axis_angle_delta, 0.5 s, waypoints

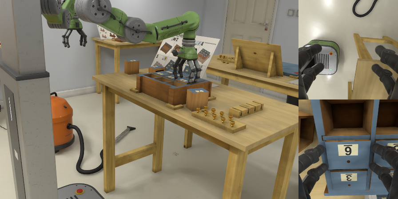R 543 -222 107, 0 0 -100, 0 100 0, 75, tips 18 -45 146, 18 46 147, -18 46 146, -18 -45 146. L 325 511 176, 0 0 -100, 100 6 0, 87, tips 18 51 146, 18 -51 147, -18 -51 147, -18 51 146. Base. Camera -399 -1126 435, 59 74 -32, 79 -62 4

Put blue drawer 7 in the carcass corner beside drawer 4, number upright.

right position: 0.0 0.1 0.7; gripper: 8.4; thumb: 0.0 -0.5 0.0; index: 0.0 0.4 0.0; middle: 0.0 0.4 0.0; ring: 0.0 -0.5 0.0
left gripper: 8.7; thumb: 0.0 0.0 0.0; index: 0.0 0.0 0.0; middle: 0.0 0.0 0.0; ring: 0.0 0.0 0.0
